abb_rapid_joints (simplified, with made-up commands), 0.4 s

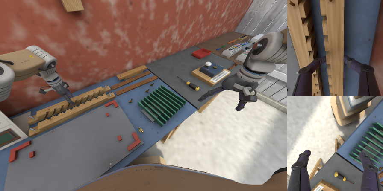R joints 148 52 -137 127 -72 26 90, 308 -362 189, 0 0 -100, 42 91 0, 126, tips 0 -74 146, 0 74 147. L joints 96 20 -138 33 -64 41 -40, 520 409 42, -1 0 -100, 87 48 -1, 38, tips 0 27 145, 0 -28 146. Torso joints 515. Base. Camera 99 -8 530, 64 -7 -76, -10 -99 0
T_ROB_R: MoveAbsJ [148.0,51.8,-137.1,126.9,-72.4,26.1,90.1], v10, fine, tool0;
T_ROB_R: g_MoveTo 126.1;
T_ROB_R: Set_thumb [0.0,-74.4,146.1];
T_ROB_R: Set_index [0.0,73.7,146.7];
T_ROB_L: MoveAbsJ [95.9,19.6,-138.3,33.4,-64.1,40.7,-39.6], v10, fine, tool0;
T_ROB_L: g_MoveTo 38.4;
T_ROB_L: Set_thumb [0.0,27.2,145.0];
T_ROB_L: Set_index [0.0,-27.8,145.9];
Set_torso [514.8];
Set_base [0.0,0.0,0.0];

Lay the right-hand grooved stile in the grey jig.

T_ROB_R: MoveAbsJ [148.2,51.9,-137.1,127.1,-72.5,26.2,90.3], v10, fine, tool0;
T_ROB_R: Set_index [0.0,73.6,146.7];
T_ROB_L: MoveAbsJ [106.7,27.0,-129.5,49.5,-74.4,31.6,-38.6], v200, fine, tool0;
T_ROB_L: g_MoveTo 23.8;
T_ROB_L: Set_thumb [0.0,3.5,136.3];
T_ROB_L: Set_index [0.0,8.1,130.9];
Set_base [0.2,0.1,0.0];
